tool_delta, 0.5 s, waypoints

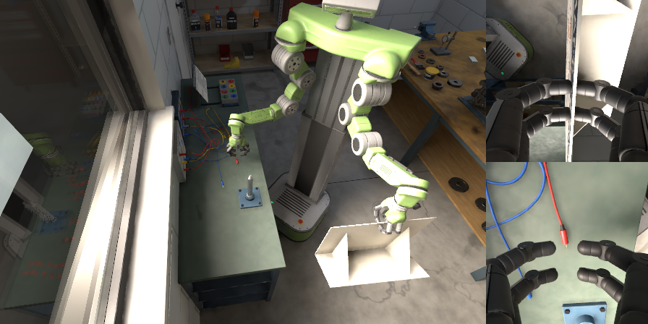R -37 1168 1004, 0 100 0, 100 0 8, 23, tips 19 -19 131, 18 19 130, -18 20 131, -18 -19 131. L 543 970 464, 0 100 -1, 10 -1 -100, 0, tips 18 13 129, 18 -2 128, -18 -2 129, -18 13 129. Base. Camera 1250, -1 78 63, 100 1 0

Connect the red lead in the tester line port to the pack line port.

R525493577500500484501t500499500i500500500m500500500r500500500 L500500499499500500500t500489493i500516486m500517486r500482489 B500500500
